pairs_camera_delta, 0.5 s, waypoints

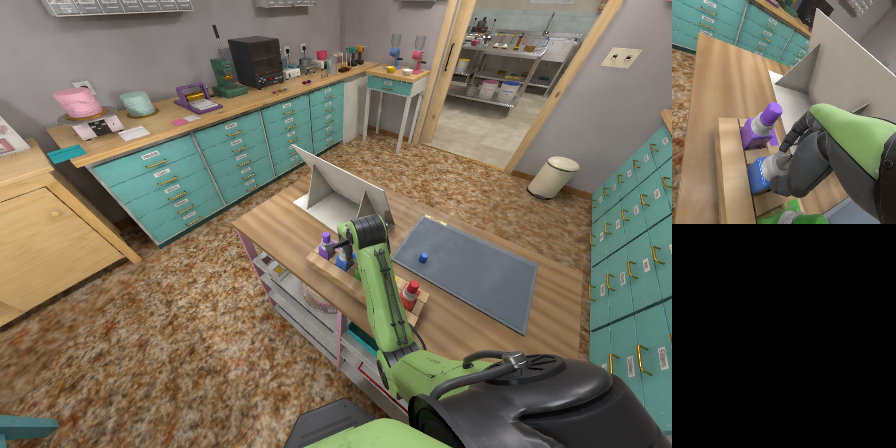R 28 81 687, 0 69 72, -21 -70 68, 22, tips 13 20 124, 18 70 126, 7 45 69, -11 41 62. Base. Head -17 46. Camera 666, 0 -70 -72

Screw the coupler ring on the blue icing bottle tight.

position x=+0 y=+0 z=+0 rotation rx=+0.0 ry=+0.1 rz=+0.0 grip=-22 thumb thumb_x=-8 thumb_y=+20 thumb_z=+0 index index_x=+9 index_y=-19 index_z=-2 middle middle_x=+0 middle_y=+0 middle_z=-1 ring ring_x=+0 ring_y=+0 ring_z=+0 | base forward=+0 left=+0 turn_left=+0.0
